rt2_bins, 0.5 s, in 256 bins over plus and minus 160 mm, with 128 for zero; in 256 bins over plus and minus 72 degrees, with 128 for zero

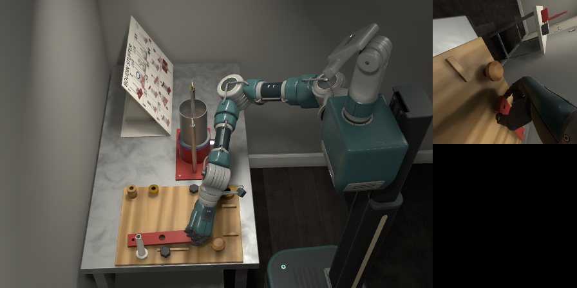R 501 37 43, 46 -14 -88, 4 99 -13, 20, tips 14 22 124, 15 71 125, 6 43 64, -10 41 58, -21 40 52. Base. Camera 518 886 1428, -7 -66 -75, -99 11 0

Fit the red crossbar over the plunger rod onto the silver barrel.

0 121 127 134 144 127 104 238 128 128 128 128 129 128 128 129 127 128 129 127 128 129 127 128 128 128
